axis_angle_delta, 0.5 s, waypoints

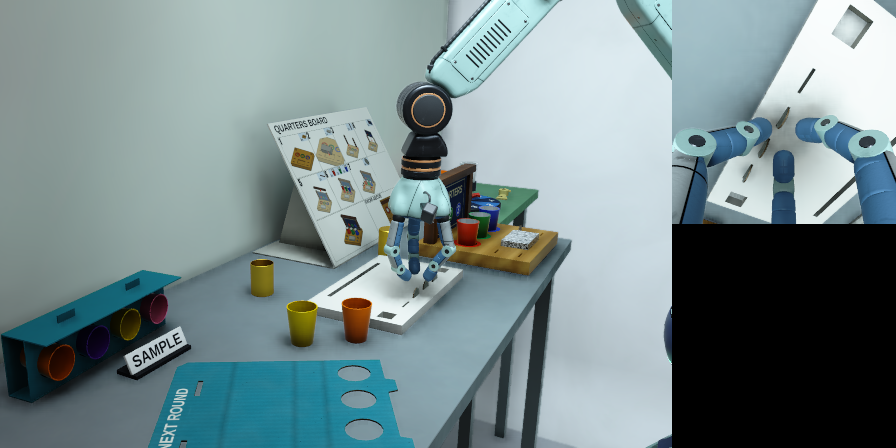R 419 189 58, 0 0 -100, 100 -6 0, 22, tips 0 -19 147, 16 10 146, -17 9 146. Base. Camera 129 1127 398, 40 -88 -26, -91 -42 1

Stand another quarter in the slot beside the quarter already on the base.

position: 0.0 0.0 -2.6; thumb: 0.0 0.0 0.0; index: 0.0 0.0 0.0; middle: 0.0 0.0 0.0
base: 0.0 0.0 0.0
